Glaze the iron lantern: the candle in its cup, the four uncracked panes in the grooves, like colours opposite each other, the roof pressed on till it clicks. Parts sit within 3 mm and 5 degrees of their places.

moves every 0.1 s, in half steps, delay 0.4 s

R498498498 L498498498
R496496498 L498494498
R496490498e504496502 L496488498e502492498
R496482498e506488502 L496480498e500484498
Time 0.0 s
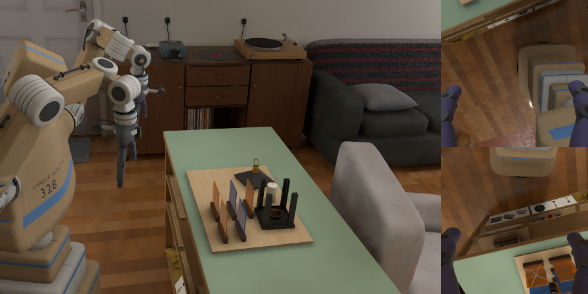C527 R445665526500600500507500600126t500426646i500574647e402601488 L440668609500600500493500400126t500575646i500426647e400602647

R496472498e504480504 L496474498e502474498
R496466498e504472506 L498466498e500468498
R498458498e503466508 L498458498e500460498
R498452498e499462510 L498450498e500456496
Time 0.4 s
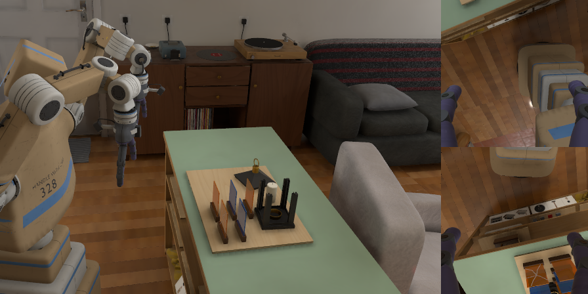C527 R444664526500600500507500600126t500426646i500574647e402601488 L440666609500600500493500400126t500575646i500426647e400602646

R498446498e495458516 L498444498e499452492
R496442498e493456519 L496440498e497450490
R496446498e495458516 L496446498e497452492
R498450498500500498500e499458508 L498450498e500454496
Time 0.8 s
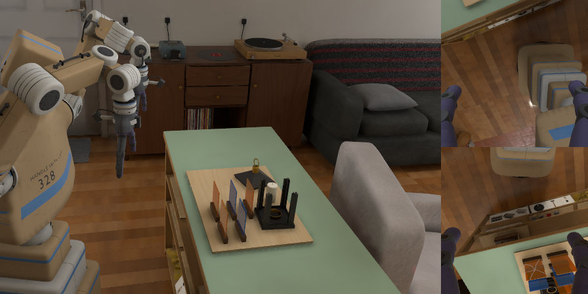C527 R444656526500600500507500600126t500426646i500574647e402595489 L440659609500600500493500400126t500575646i500426647e399595646

R498456498e502460504 L498456498e502458498
R498456498e500460506 L498454498e502456498
R496456498e499460510 L496454498e500456496
R496456498e500462506 L496454498e502458498
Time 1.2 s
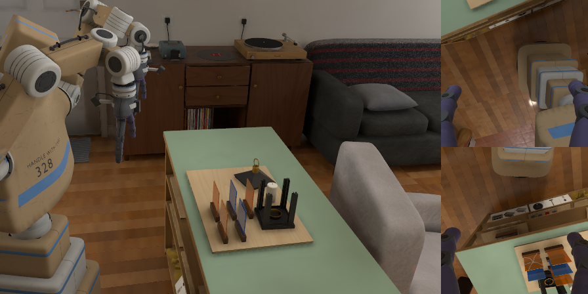C527 R444645526500600500507500600126t500426646i500574647e400585491 L440648609500600500493500400126t500575646i500426647e398584645

R496454498e499460508 L498452498e500456498
R496456498e500460506 L498456498e502458498
R498458498e500460504 L498456498e502458500
R498456498e500460506 L498454498e502458498
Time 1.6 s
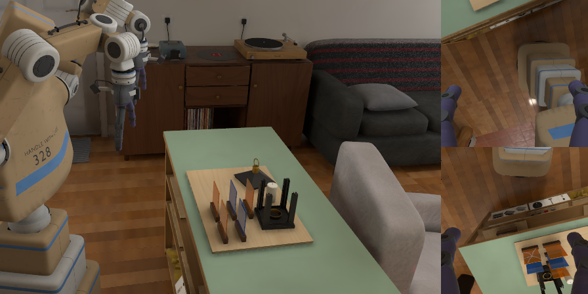C527 R444635526500600500507500600126t500426646i500574647e400574492 L440637609500600500493500400126t500575646i500426647e398573644

R496456498e500460504 L498454498e502458498
R496458498e502460504 L496458498e502460500
R496454498e500460506 L496454498e500458498
R496456498e500460506 L498454498e502458498
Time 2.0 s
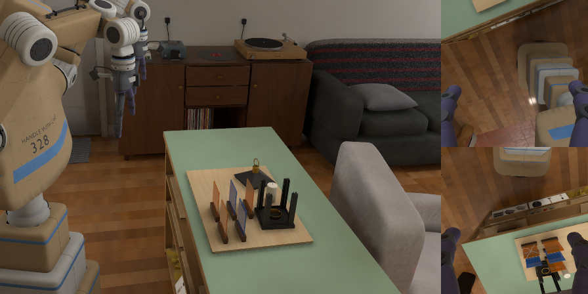C527 R445627526500600500507500600126t500426646i500574647e399568493 L440630609500600500493500400126t500575646i500426647e397566644

R496458498e502460502 L498456498e504460498
R498458496e502460504 L498456498e502458498
R498454496e499460508 L498454498e500456496
R496456498e502460504 L496456498e502458498
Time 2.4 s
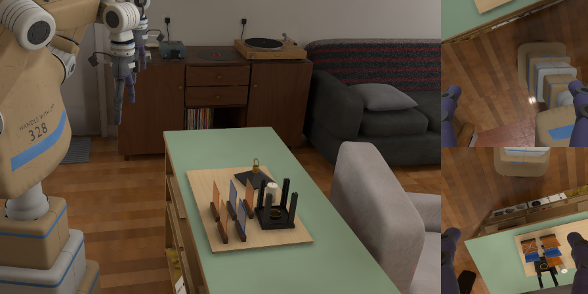C527 R444618526500600500507500600126t500426646i500574647e399559493 L440621609500600500493500400126t500575646i500426647e397557644

R496458498e502460502 L496456498e504458500
R496460498e502462504 L496458498e504460498
R496460498e502462506 L498456496e502460498
R496456498e500460506 L498456498e502458496
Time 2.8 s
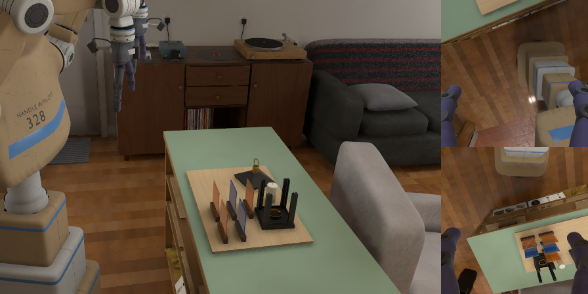C527 R445609526500600500507500600126t500426646i500574647e399551494 L440612609500600500493500400126t500575646i500426647e397548643

R496456496e500460504 L496454498e502458498
R496458496e502460504 L496456498e504460498
R496458498e502462506 L496456498e504460498
R498458498e502460506 L498458498e504460498
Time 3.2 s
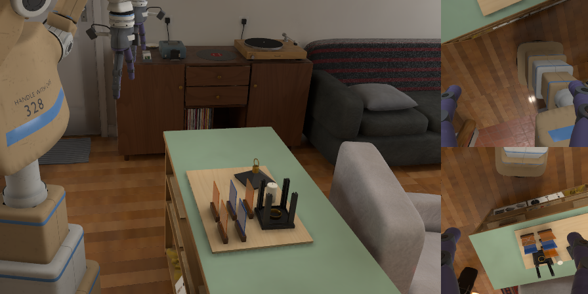C527 R445601526500600500507500600126t500426646i500574647e399542494 L440603609500600500493500400126t500575646i500426647e397540643

R496460498e504460502 L498458498e504460500
R496466498e508462495 L496464498e506462502
R496472498e511466491 L496470496e508466505
R496480496e508476497 L496480496e506478502
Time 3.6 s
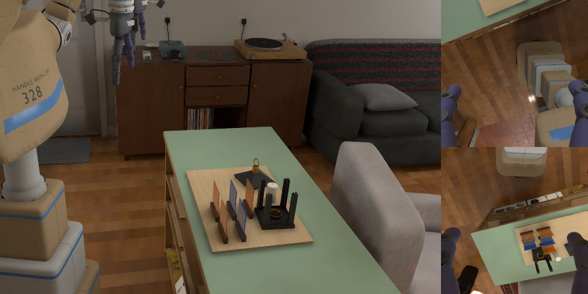C527 R445592526500600500507500600126t500426646i500574647e399533494 L440595609500600500493500400126t500575646i500426647e397531643

R496488496e504490502 L496488498e504490500
Re500500504
hold
hold
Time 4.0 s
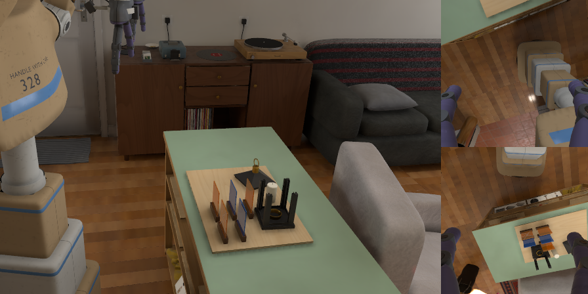C527 R445586526500600500507500600126t500426646i500574647e400525493 L440588609500600500493500400126t500575646i500426647e398523644

hold
B500500499
B502502493
B506504482
L500498498 B511507470
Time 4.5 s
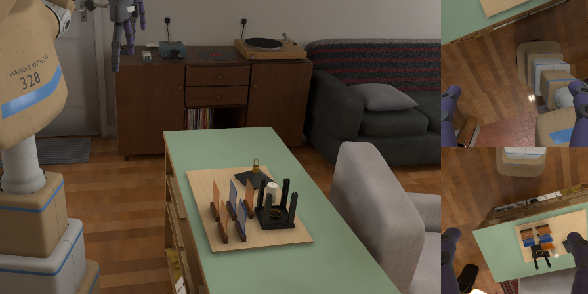C527 R445585526500600500507500600126t500426646i500574647e400524492 L440588609500600500493500400126t500575646i500426647e398522644

R500500498500500502500 B515509457
B518511447
B521513438
B524515430
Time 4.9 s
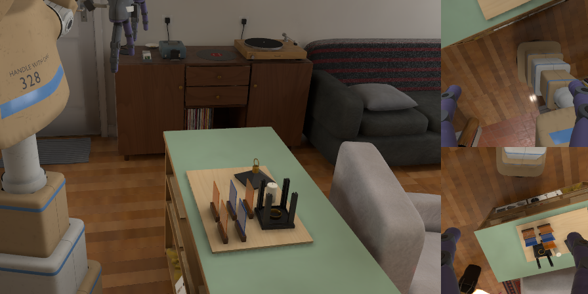C527 R445585524501600500511500599126t500426646i500574647e400524492 L443587607500600500489500401126t500575646i500426647e401522644

B526516425
B528517420
B529517418
B528517420
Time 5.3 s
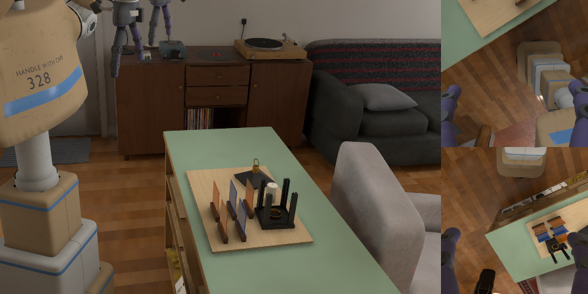C527 R450585515500600500526500597126t500426646i500574647e400524492 L461588597500600500474500403126t500575646i500426647e423522640

B527517422
B526516426
B523514434
B521513441
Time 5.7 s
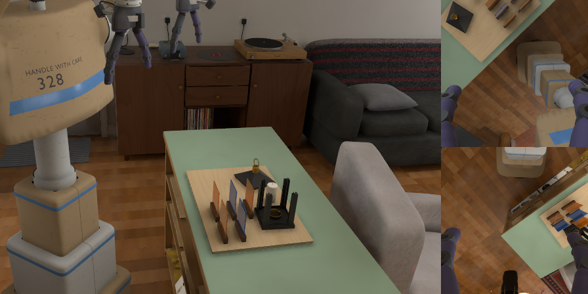C527 R453585499499600500550500587126t500426646i500574647e398524489 L485588576499600500450500413126t500575646i500426647e462522625

B517510452
B513508462
B508506474
B504503487
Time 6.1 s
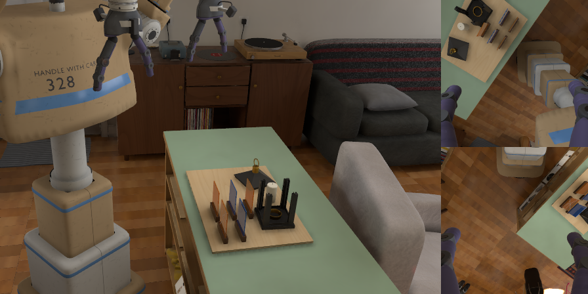C527 R453585486499600500566500575126t500426646i500574647e397524487 L499588556500600500434500425126t500575646i500426647e486522609

hold
hold
hold
hold
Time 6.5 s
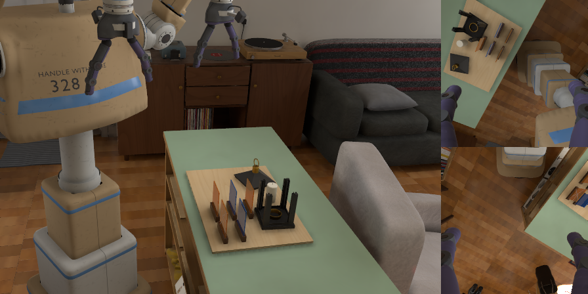C527 R452585481499600500572500569126t500426646i500574647e396524487 L504588546500600500428500430126t500575646i500426647e495522602

hold
hold
hold
L502512506500492500500t500498500i500502500e506504506
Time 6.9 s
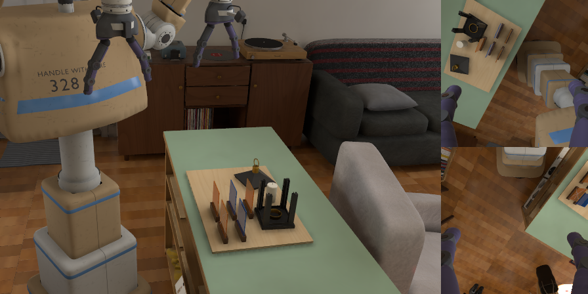C527 R451585482499600500572500569126t500426646i500574647e396524487 L503587547500600500428500431126t500575646i500426647e496522601

L509532513500484500500t500488500i500512500e513510515
L519552519500474500500t500488500i500512500
L524564526500468500500t500490500i500511500
L526570528500464500500t500493500i500511500
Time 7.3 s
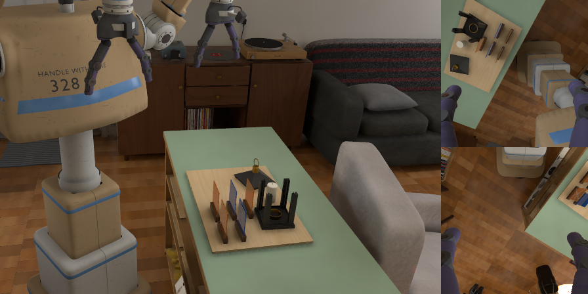C527 R451585482499600500572501569126t500426646i500574647e396524487 L504588547500600500428500430126t500574646i500426647e495522601

L528572528500462498500t500494500i500511500
L526574528500462498500t500495500i500511500
L526574528498462498500t500494500i500511500
L528574530498462498500t500493500i500511500
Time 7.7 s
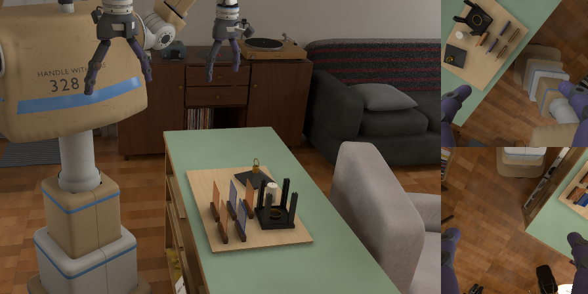C527 R452585482499600500572500569126t500426646i500574647e396524487 L509602552499600500446500416102t500560646i500442647e504529606

L530574532500462500500t500492500i500511500
L532572532500462500500t500492500i500505500
L532572532500462498500t500492500i500504500
L532572532500462498500t500492500
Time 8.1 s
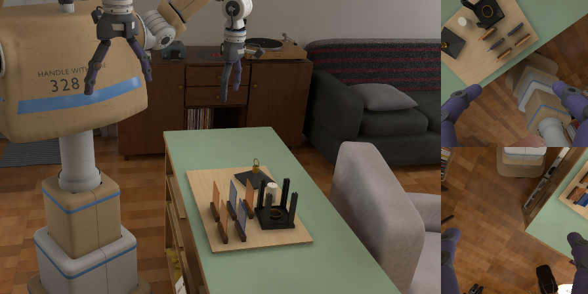C527 R451585481500600500572500569126t500426646i500574647e396524487 L515616557499600500468500405083t500553646i500454647e510536610

L530568532500462498500t500504500
L532568532500462498500t500494499i500515497
L533570535500462498500t500496500i500501500
L535570535500462498500t500489499i500512498e514558521
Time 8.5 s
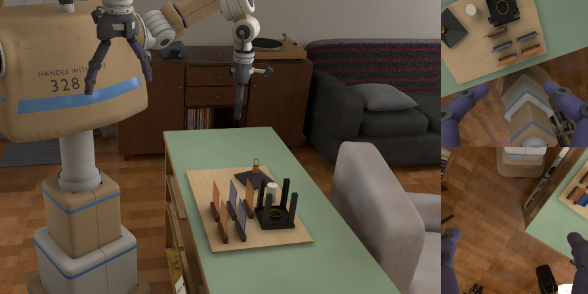C527 R452585481499600500572500569126t500426646i500574647e396524487 L523634564499600500499500400063t500542646i500462647e518550616

L537566537500462498500t500499500i500493501e512562521
L537564537500462498500e508558521
L537562537500462498500i500492501e504552520
L539562537500462498500e503550518
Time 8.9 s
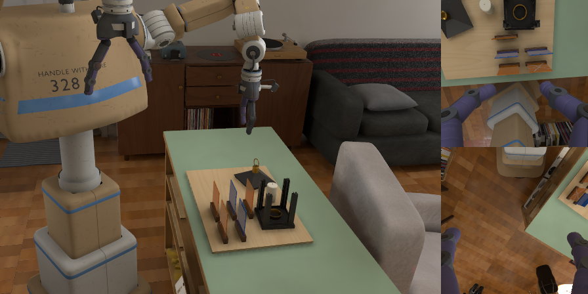C527 R451585481500600500572500569126t500426646i500574647e396524487 L530647570499600500523500403053t500538646i500468646e520558619

L541560539500462498500e503548512
L543558541500462498500e501542512
L545552544500462496500e499536508
L549548546500462496500e502534506
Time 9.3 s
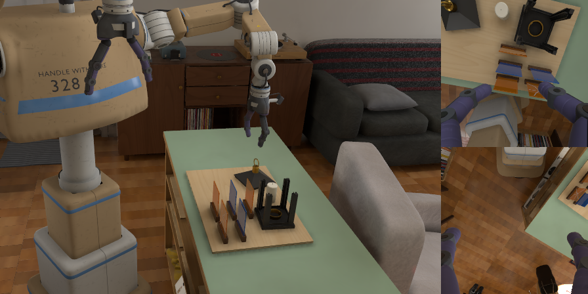C527 R452585482500600500572500569126t500426646i500574647e396524487 L540663579499600500552501414058t500538646i500463647e522572624

L551546548500462498500e504530498
L545546544500464498500e505524488
L539550539500464498500e509522481
L530554528498464498500
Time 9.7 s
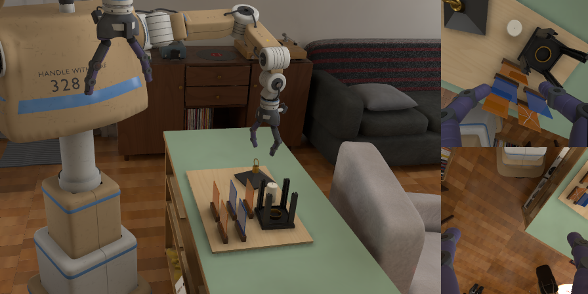C527 R452585482499600500572500569126t500426646i500574647e396524487 L550675588499600500573501432058t500538646i500463647e522580626

L519556519498466498500
L509548509500472498500
L502534502500482498500
L498516500500492498500
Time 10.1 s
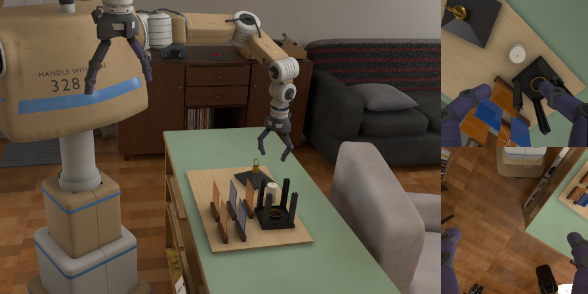C527 R452585481500600500572501569126t500426646i500574647e396524487 L559687596499600500589501454058t500538646i500463647e523585623

hold
L496496500
hold
hold
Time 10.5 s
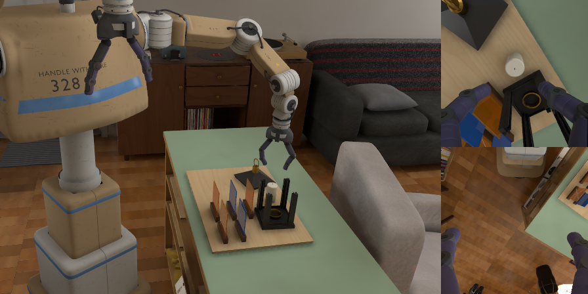C527 R452585481499600500572500569126t500426646i500574647e396524487 L561695598499600500594501467058t500538646i500463647e524589620

hold
L496494500
L494492500
hold
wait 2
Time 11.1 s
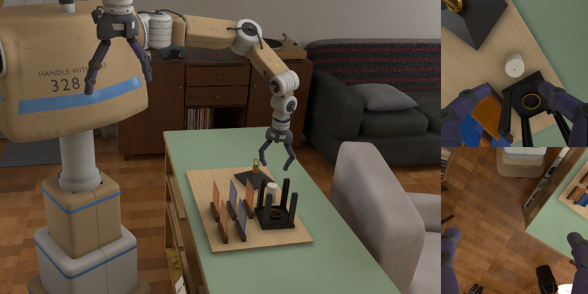C527 R452585481499600500572501569126t500426646i500574647e396524487 L561695598500600500594500467058t500538646i500463647e524589620

L496518502
L498540502
L498562502
L498568500500498498500
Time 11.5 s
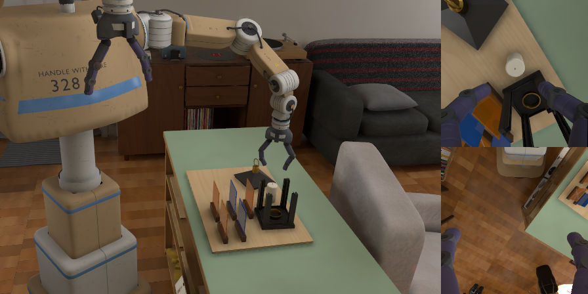C527 R451585482499600500572501569126t500426646i500574647e396524487 L560695598500600500594500467058t500538646i500463647e524589620

L496568502
L496560500i500501500
L496546500t500493499i500510498
L496530500t500497500i500503500
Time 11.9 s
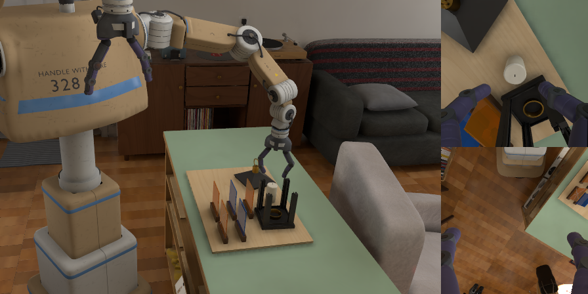C527 R452585481499600500572500569126t500426646i500574647e396524487 L560707598499600500595501467058t500538646i500463647e525596614

L496512500t500490499i500513498
Lt500501501i500497501
Lt500502500
L498496502t500496500i500503501
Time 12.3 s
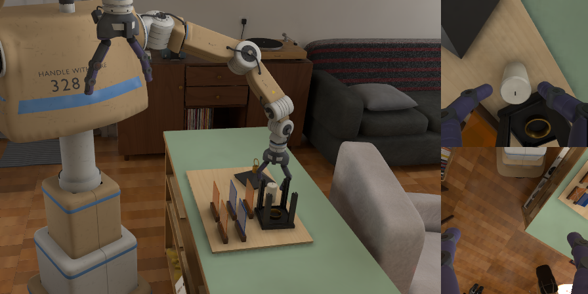C527 R452585481499600500572500569126t500426646i500574647e396524487 L560717598500600501595501468050t500534646i500468646e524604610

Lt500489500i500509500
Lt500496499i500507498
Lt500486496i500522493
Lt500475489i500537482
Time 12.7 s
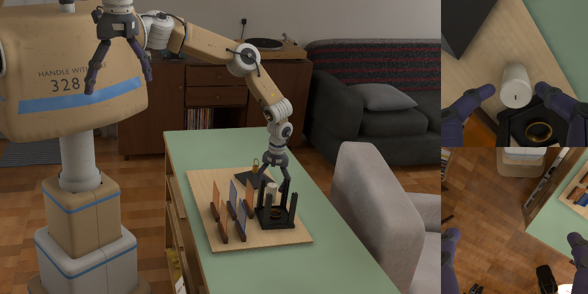C527 R451585482499600500572501569126t500426646i500574647e396524487 L560718598500600500595500468047t500532646i500469647e524605609

Lt500467484i500544475
Li500543476
Lt500468485
L496492500i500544475
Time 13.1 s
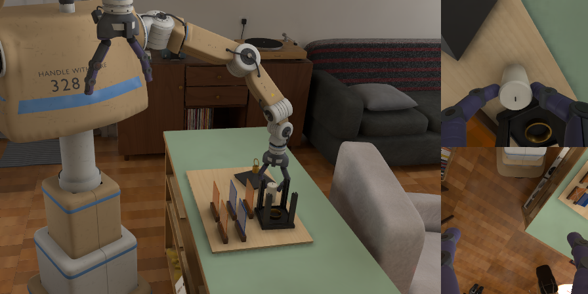C527 R452585481499600500572501569126t500426646i500574647e396524487 L561718598500600500595500468032t500526645i500477645e524606609

L496476500
L496458500
L496440502500494500500
L496428502500488500500
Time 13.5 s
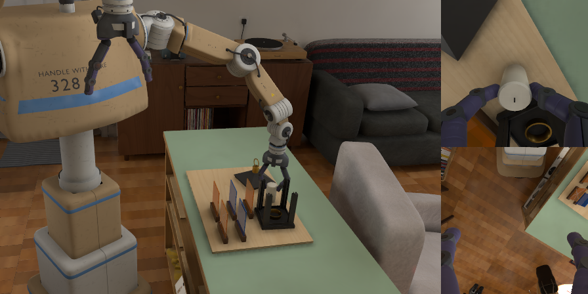C527 R452585481499600500572501569126t500426646i500574647e396524487 L560718598500600500595500468031t500524645i500477645e524605609

L496410500500482500500
L496398498500476502500
L497394488500472502500
L498400474500470502500
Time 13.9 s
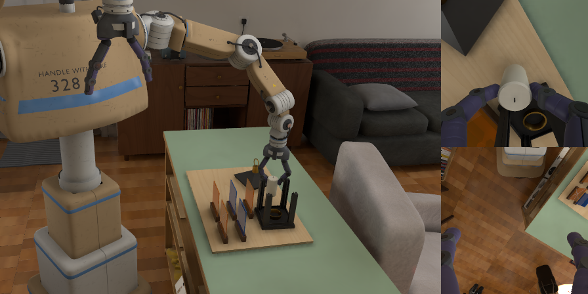C527 R452585481499600500572501569126t500426646i500574647e396524487 L560709598501600500596500470031t500524645i500477645e524600613

L498428444500468502500
L499456414500468502500
L498480400502472500500
L497490406502476500500
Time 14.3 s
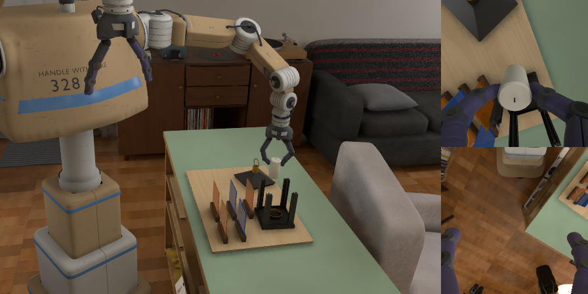C527 R451585482499600500572501569126t500426646i500574647e396524487 L560690596501600500599499487031t500524645i500477645e523589622

L498496426500480500500
L496496448498486500500
L496496472
hold
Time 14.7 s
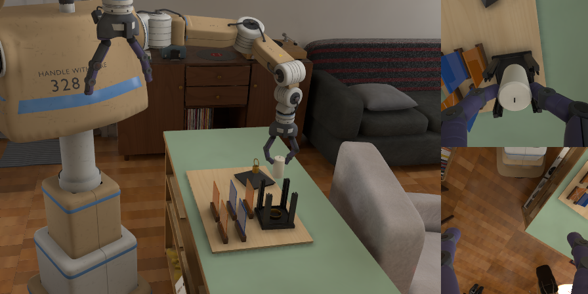C527 R452585481499600500572501569126t500426646i500574647e396524487 L561682579501600500600499508031t500524645i500477645e526586614

L496496500500500500500
hold
L496498500
L496516502
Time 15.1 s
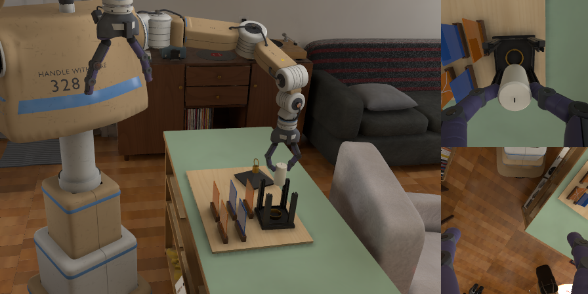C527 R451585482499600500572501569126t500426646i500574647e396524487 L561682569500600500599500517031t500524645i500477645e528587605

L496536504
L496558504
L496572500
L496584500
L496582500
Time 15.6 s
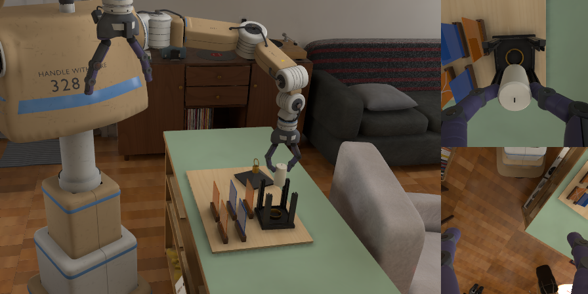C527 R451585481499600500572501569126t500426646i500574647e396524487 L561683569500600500599500517031t500524645i500477645e528588604

L496566502
L496548502
L498534502
L496524500
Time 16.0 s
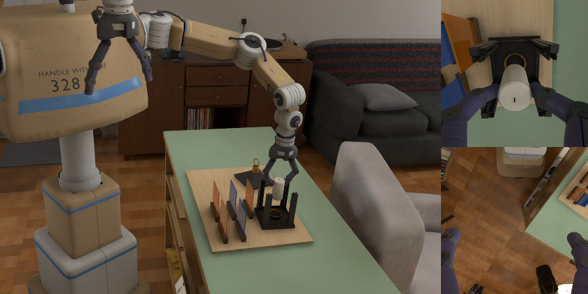C527 R452585481499600500572501569126t500426646i500574647e396524487 L561701570499600500599501517031t500524645i500477645e526600597

L496520500
L496518500
L496510502
hold
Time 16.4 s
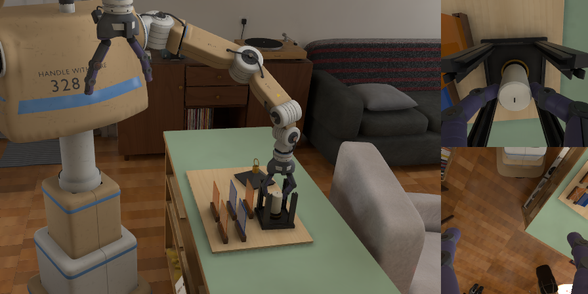C527 R451585482499600500572500569126t500426646i500574647e396524487 L561711570500600500599500517031t500524645i500477645e524606593

hold
hold
hold
hold
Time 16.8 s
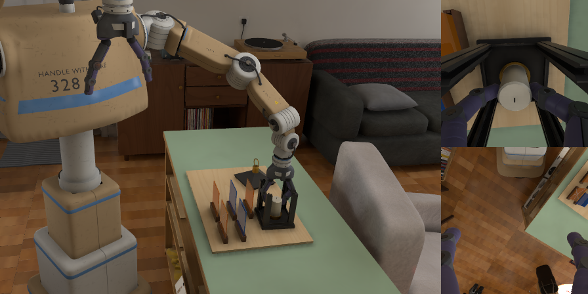C527 R452585481499600500572501569126t500426646i500574647e396524487 L561715570500600500599500517030t500524645i500477645e523609591

hold
L496496502
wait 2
Lt500483494i500525491
Lt500500499i500501500
Lt500502500i500498500
L496496502t500504500i500497500
Lt500506500i500493500
Lt500507501i500493501
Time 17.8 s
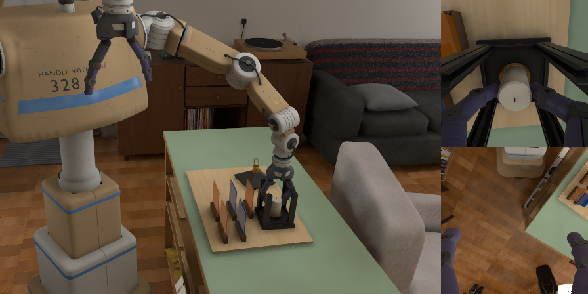C527 R451585481499600500572500569126t500426646i500574647e396524487 L561715570500600500599500517031t500524645i500476646e523609591

Lt500504501
Lt500502501
hold
hold
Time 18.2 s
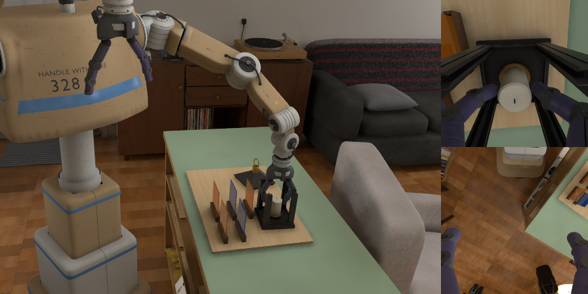C527 R452585482499600500572501569126t500426646i500574647e396524487 L561715570500600500599500517043t500530645i500471646e523609591

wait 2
L496482500
L496460500
L496434502
L494410504498498500500
L488398505496496500500
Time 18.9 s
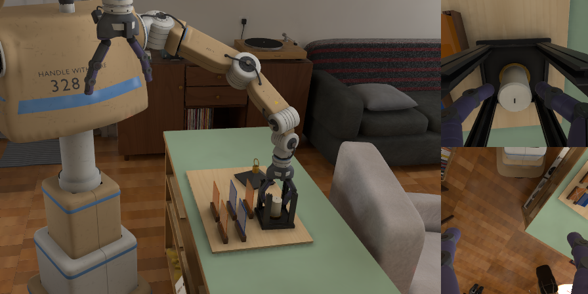C527 R452585481499600500572501569126t500426646i500574647e396524487 L561714570500600500599500517050t500533646i500467647e524608592

L475396512494496500500e507436569
L454416525494496502500e496448578
L427452541494496502500e483468591
L414492548494496502500t500489500i500512500
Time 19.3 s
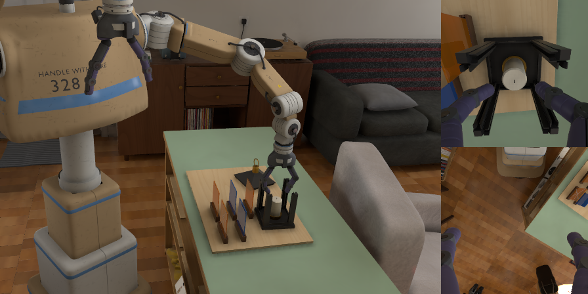C527 R452585482499600500572501569126t500426646i500574647e396524487 L561701570501600499598499518050t500533646i500467647e526600599

L414526548496496502500t500488500
L429542537496496502500t500488500i500512500
L452542522496496500500t500497499i500506498
L473528512t500486495i500521492
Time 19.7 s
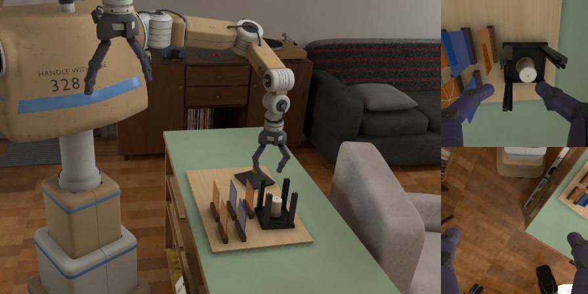C527 R451585482499600500572501569126t500426646i500574647e396524487 L548688577502600494598499521045t500531646i500469647e524589622

L487512507t500496499i500507498
Lt500486495i500519492
Lt500501501i500499502
Lt500505503i500491505
